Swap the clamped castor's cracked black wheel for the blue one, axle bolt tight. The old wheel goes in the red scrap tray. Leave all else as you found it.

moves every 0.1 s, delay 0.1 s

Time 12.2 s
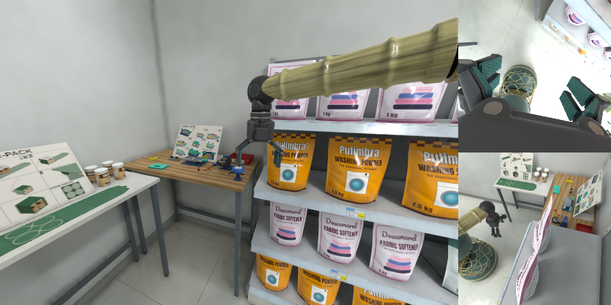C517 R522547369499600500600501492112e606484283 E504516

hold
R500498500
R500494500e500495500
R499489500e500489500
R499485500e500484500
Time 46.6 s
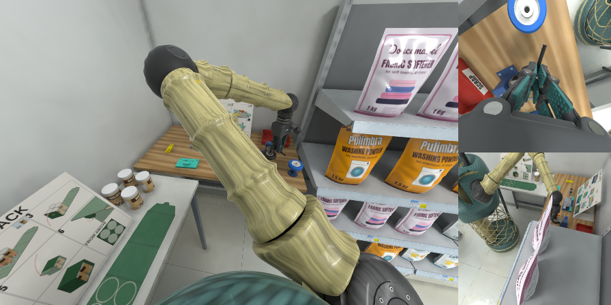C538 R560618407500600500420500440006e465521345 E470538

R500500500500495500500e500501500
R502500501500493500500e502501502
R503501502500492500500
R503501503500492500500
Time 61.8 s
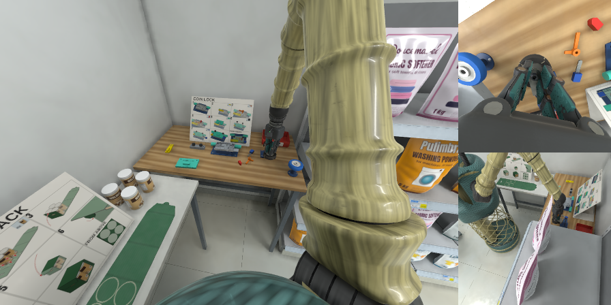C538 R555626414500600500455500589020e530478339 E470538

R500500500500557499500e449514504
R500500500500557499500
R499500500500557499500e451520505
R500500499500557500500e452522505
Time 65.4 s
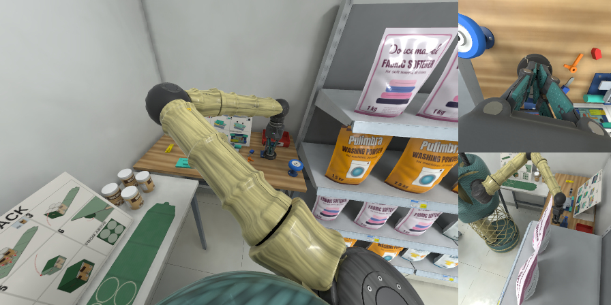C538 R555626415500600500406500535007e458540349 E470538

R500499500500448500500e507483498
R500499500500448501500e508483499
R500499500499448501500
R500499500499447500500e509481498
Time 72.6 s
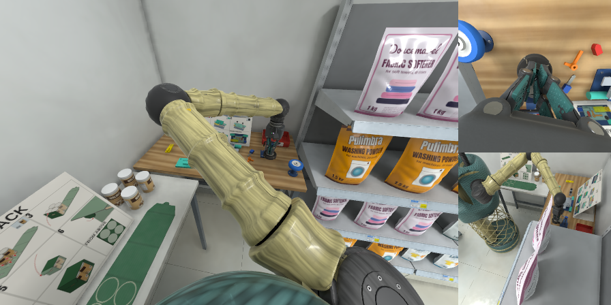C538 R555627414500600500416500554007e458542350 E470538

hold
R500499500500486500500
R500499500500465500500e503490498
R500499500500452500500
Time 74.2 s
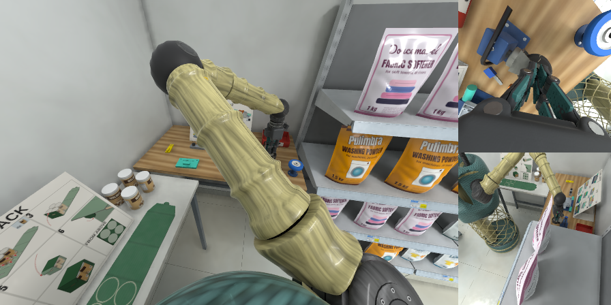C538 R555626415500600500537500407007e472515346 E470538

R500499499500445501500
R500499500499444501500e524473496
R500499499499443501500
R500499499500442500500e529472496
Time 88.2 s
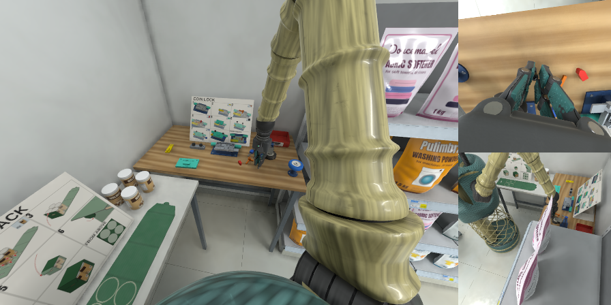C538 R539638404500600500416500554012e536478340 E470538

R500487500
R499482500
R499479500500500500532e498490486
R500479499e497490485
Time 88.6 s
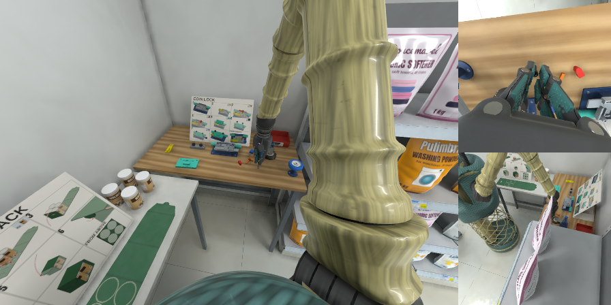C538 R539632404500600500416500554012e536475335 E470538

R500479499e498490486
R499479500e500490486
R499483500e500492489
R500491499e500496494
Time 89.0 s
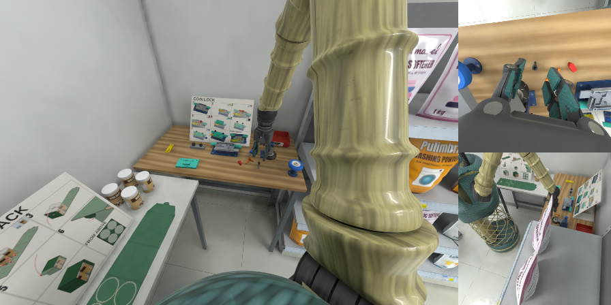C538 R539624404500600500416500554044e536471331 E470538

Re499499498
hold
hold
hold
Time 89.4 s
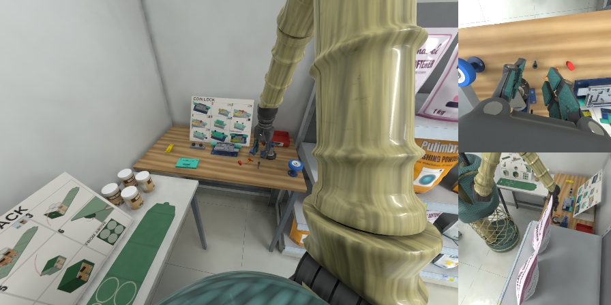C538 R539622404500600500416500554044e535470329 E470538

hold
hold
hold
hold
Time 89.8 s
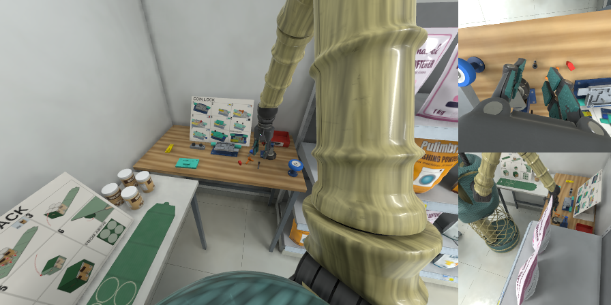C538 R539622404500600500416500554044e535470329 E470538

hold
hold
hold
hold
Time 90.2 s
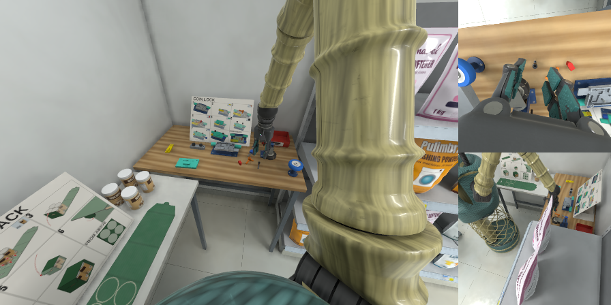C538 R539622404500600500416500554044e535470329 E470538

hold
hold
hold
hold
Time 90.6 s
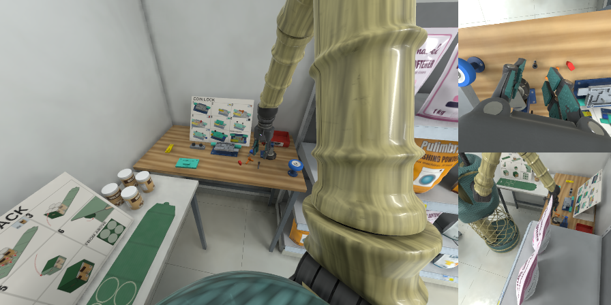C538 R539622404500600500416500554044e535470329 E470538

hold
hold
hold
hold
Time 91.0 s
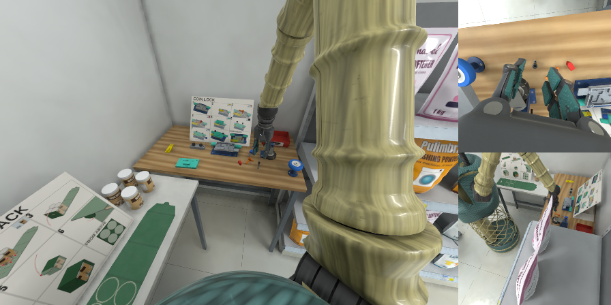C538 R539622404500600500416500554044e535470329 E470538

hold
hold
hold
hold
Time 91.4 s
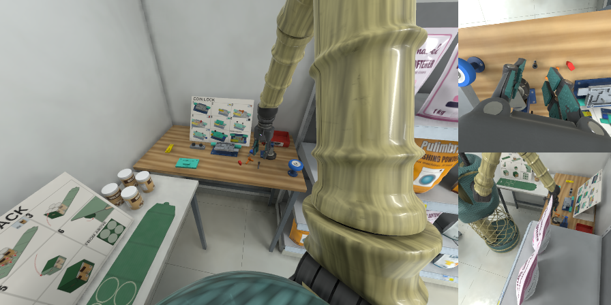C538 R539622404500600500416500554044e535470329 E470538

hold
hold
hold
R501499501500509500540
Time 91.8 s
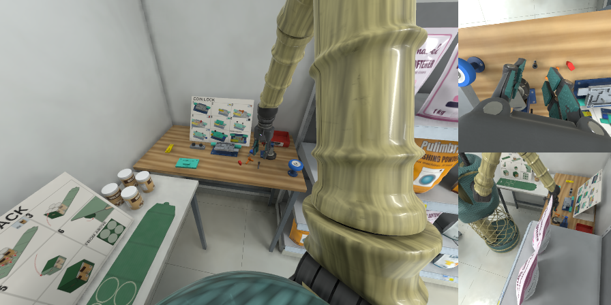C538 R539622404500600500416500554044e535470329 E470538

R504499503500520500540
R506499504500532500540e476504502
R507499505500541500534e468506503
R508499506501546500500e465508504
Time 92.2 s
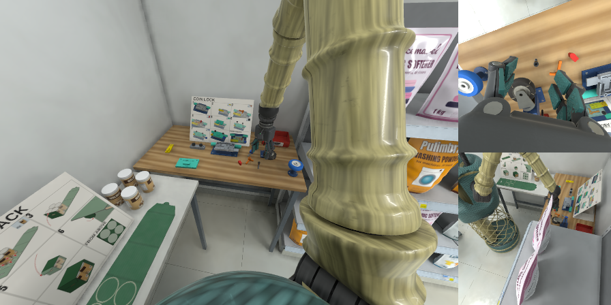C538 R541622405500600500440500580088e526472330 E470538

R509499507501548499500e464510505
R510498506500548499500e464513506
R509498506500548500500e464515506
R509499506500548500500e464517507
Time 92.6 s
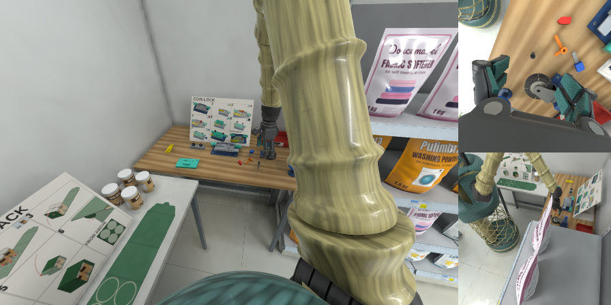C538 R545621408500600500508500600094e511477332 E470538

R509499506500548499500e464519508
R510499506500548499500e466520508
R510499506501548499500e467522509
R509499506501548500500e469523510
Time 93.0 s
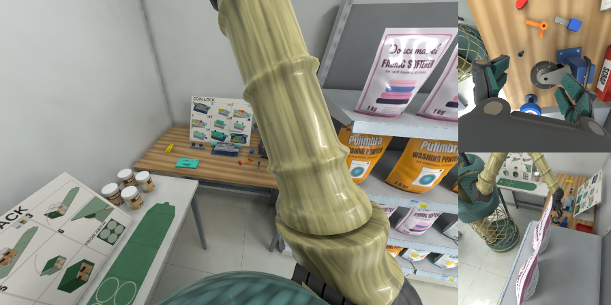C538 R549621411500600500572500569094e497486336 E470538

R509498506500547500500e472524510
R509499506500545500500e475524510
R508499506500542499500e479523509
R506499504500532499500e485517507
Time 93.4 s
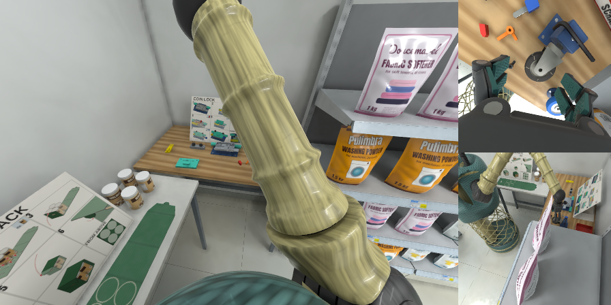C538 R553621413500600500600500507094e486496340 E470538

R504499502500522500500e490512505
R503499501501511500500
hold
R500500500500500500500
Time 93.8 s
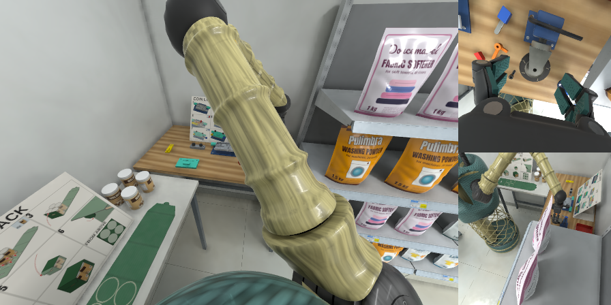C538 R555620414500600500598500479094e483499342 E470538

hold
hold
hold
hold
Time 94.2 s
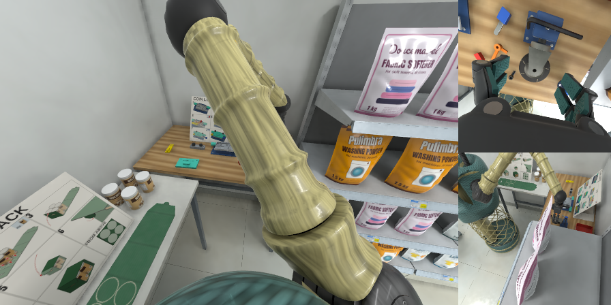C538 R555621415500600500598500479094e483499342 E470538

hold
hold
hold
hold
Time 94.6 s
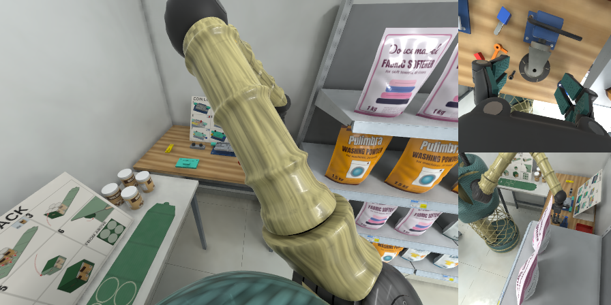C538 R555621415500600500598500479094e483499342 E470538

hold
hold
hold
hold
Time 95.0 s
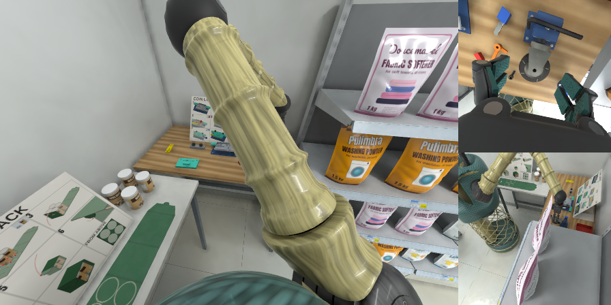C538 R555621415500600500598500479094e483499342 E470538

hold
hold
hold
hold
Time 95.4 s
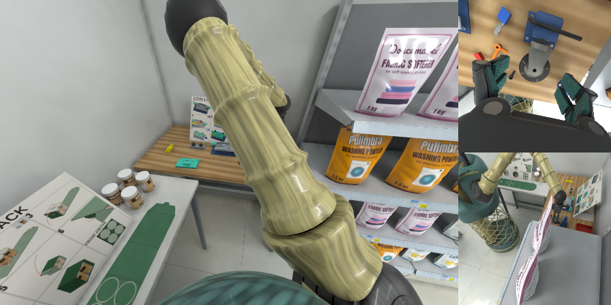C538 R555621415500600500598500479094e483499342 E470538

hold
hold
hold
R500510499
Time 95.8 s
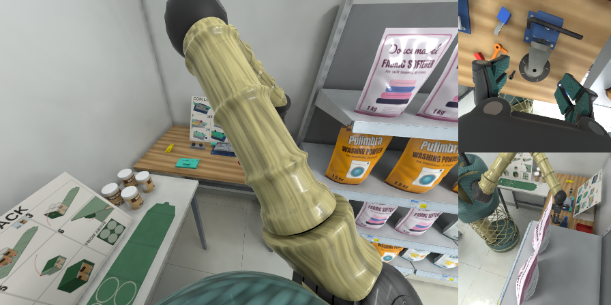C538 R555621415500600500598500479094e483499342 E470538

R500520499
R500526500
R500525501e501511511
R500521499e500511510
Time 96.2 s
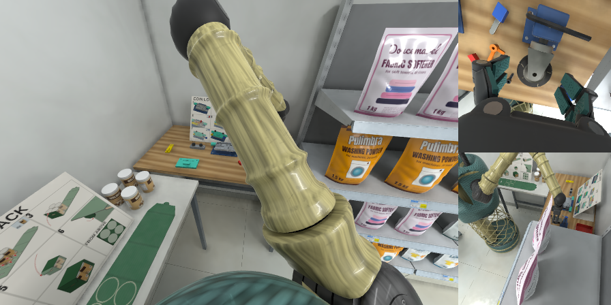C538 R555629414500600500598500479094e485503346 E470538

R500516499
R500508499
hold
hold
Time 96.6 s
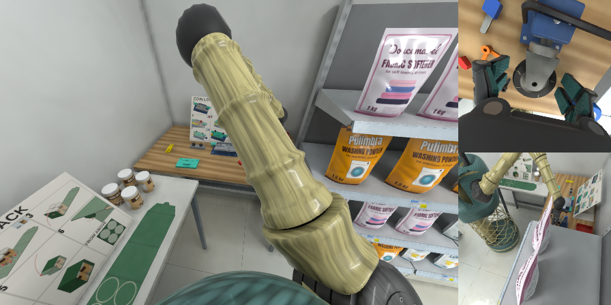C538 R555635414500600500598500479094e485505348 E470538

R499500500500500500469
R500500500
hold
hold
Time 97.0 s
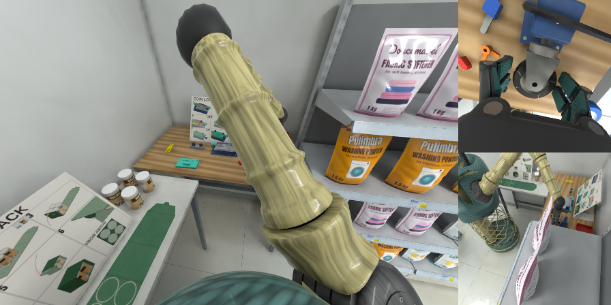C538 R555635414500600500598500479070e485505348 E470538

hold
hold
hold
R499499500500500500504
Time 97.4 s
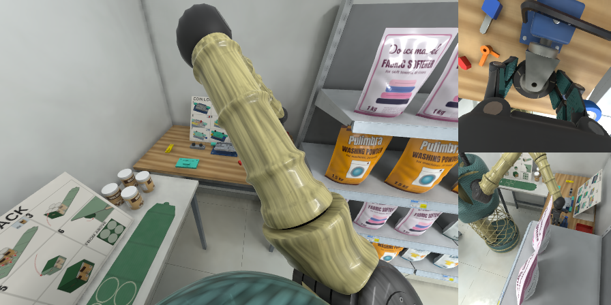C538 R555635414500600500598500479070e486505349 E470538

R499499499
hold
hold
R500499500
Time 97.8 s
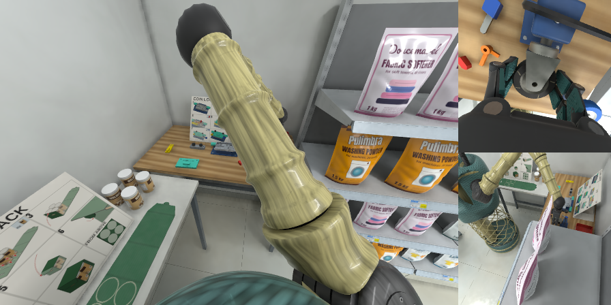C538 R555635414500600500598500479070e485505348 E470538

hold
hold
hold
hold
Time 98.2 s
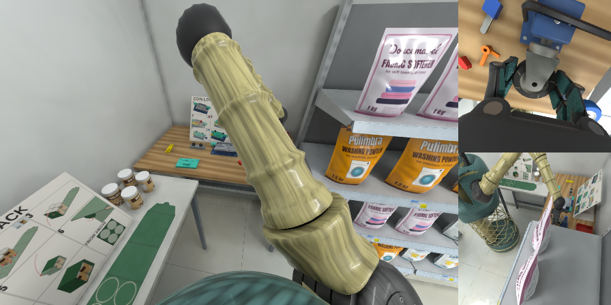C538 R555635414500600500598500479070e485505348 E470538

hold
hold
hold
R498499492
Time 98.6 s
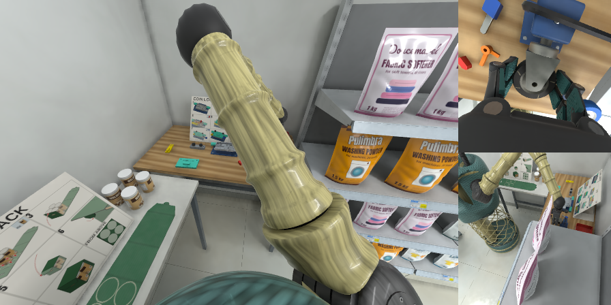C538 R555635414500600500598500479070e485505348 E470538

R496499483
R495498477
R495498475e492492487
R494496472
